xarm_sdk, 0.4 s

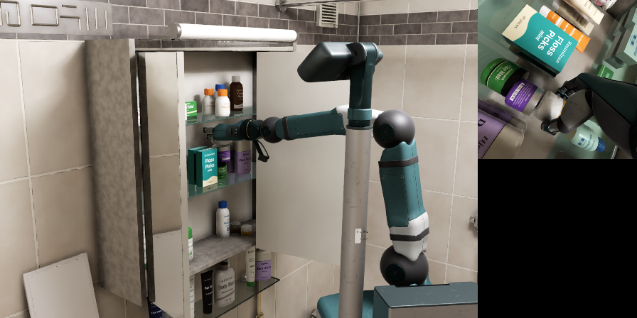R 531 426 366, 98 14 -17, -12 99 9, 53, tips 15 11 124, 21 78 126, 4 79 126. Camera -1052 516 623, 97 -9 -21, -9 -100 0
arm.set_servo_cartesian([530.9, 426.5, 365.9, 153.1, 78.8, 160.6])
arm.set_gripper_position(466)
arm.move_thumb(15.3, 10.9, 124.4)
arm.move_index(21.5, 77.8, 125.6)
arm.move_middle(4.2, 79.4, 125.7)

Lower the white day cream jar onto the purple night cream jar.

arm.set_servo_cartesian([534.0, 429.4, 357.8, 153.0, 78.9, 160.4])
arm.set_gripper_position(337)
arm.move_thumb(14.8, 16.9, 123.9)
arm.move_index(21.5, 74.3, 125.1)
arm.move_middle(4.2, 76.9, 125.2)
